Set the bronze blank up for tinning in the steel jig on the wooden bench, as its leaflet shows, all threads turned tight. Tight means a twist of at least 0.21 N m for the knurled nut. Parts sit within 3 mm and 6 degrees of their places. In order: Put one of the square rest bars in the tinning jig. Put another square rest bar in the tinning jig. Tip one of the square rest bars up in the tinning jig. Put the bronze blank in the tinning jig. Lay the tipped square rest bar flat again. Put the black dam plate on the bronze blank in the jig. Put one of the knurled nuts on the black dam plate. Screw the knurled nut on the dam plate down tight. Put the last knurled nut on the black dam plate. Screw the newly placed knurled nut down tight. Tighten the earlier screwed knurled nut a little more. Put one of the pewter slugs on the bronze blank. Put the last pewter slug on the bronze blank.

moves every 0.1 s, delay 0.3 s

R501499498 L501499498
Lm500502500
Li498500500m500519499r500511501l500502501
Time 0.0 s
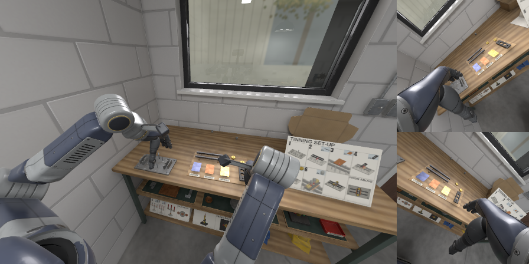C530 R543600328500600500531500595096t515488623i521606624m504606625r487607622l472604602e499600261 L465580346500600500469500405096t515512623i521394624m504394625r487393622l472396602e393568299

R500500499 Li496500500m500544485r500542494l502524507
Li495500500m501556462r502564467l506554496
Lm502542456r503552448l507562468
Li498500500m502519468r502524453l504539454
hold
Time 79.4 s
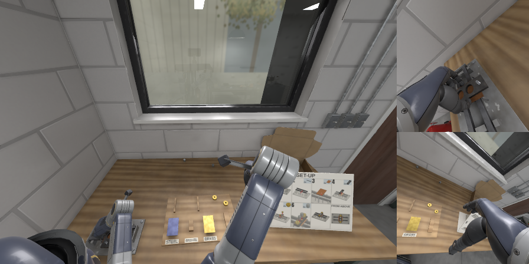C530 R543600328500600500531500595096t515488623i521606624m504606625r487607622l472604602e499600261 L394685328498600498600502503029t515483624i516422626m506456565r490458557l478459552e453641257

L501484499r500500502
L501472499i499500500l500500502
L501472499m500500501r500500502
L501479499r500500502l500500502
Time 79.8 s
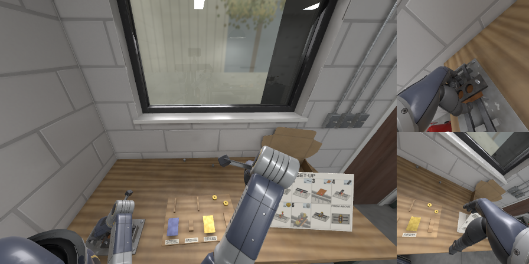C530 R543600328500600500531500595096t515488623i521606624m504606625r487607622l472604602e499600261 L395684328498600498600502503033t515487624i516421626m506456573r490460562l478460556e453641257

L500488499r500500502
Lr500500502
hold
Ll501501501
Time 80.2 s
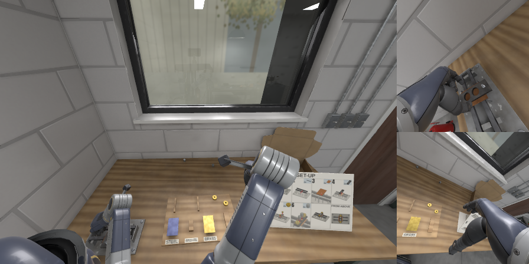C530 R543600328500600500531500595096t515488623i521606624m504606625r487607622l472604602e499600261 L395674328498600499600502503032t515486624i515421626m506456574r490460564l478460558e452641258

hold
Lt499503501i501496501m500500504
Lt499511502i503488501m499498521
Lt500520500i506479500m498478542
Lt500521498i506479498m499445545
Lt500516497i506487498m501446529
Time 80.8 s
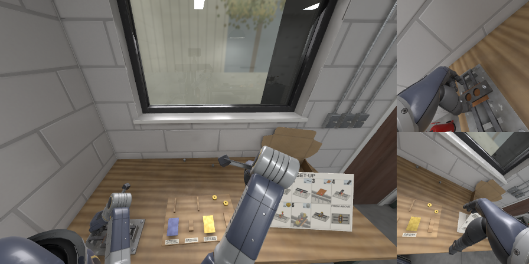C530 R543600328500600500531500595096t515488623i521606624m504606625r487607622l472604602e499600261 L395674328498600498600502503035t515487625i515419626m506457577r490460566l479461560e452641258

Lt500509498i504494498m502459509
Lm501482500
hold
hold
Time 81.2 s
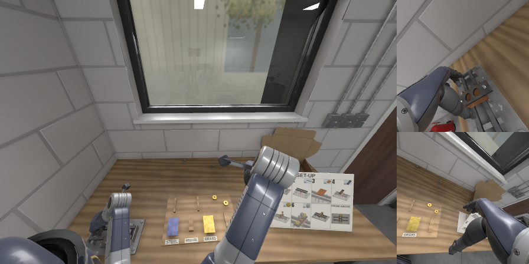C530 R543600328500600500531500595096t515488623i521606624m504606625r487607622l472604602e499600261 L395674328498600498600502503094t515510623i522397625m505406626r490460566l479461560e452641258

L515499504500505500500t500492502i500501500m500503500
L531499510500511500500t500483502i500509500m500512500
L544499515500515500500t500484501i500509500
L552498519500518500500t500489500m500512500
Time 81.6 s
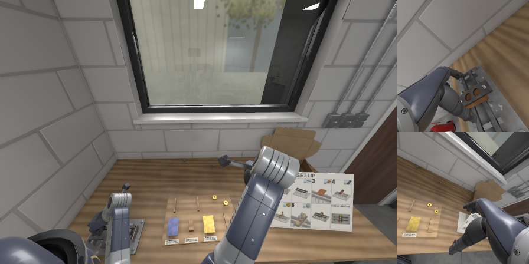C530 R543600328500600500531500595096t515488623i521606624m504606625r487607622l472604602e499600261 L395674328498600498600502502096t515512623i524398626m506394625r490460566l479461560e452641258

L555498520500519500500t500491500i500507499m500512500
L555498520500520500500t500487500i500509500m500512500
L554499520500520499500t500487500i500510500m500512500
L554499521501520499500i500510500m500512500
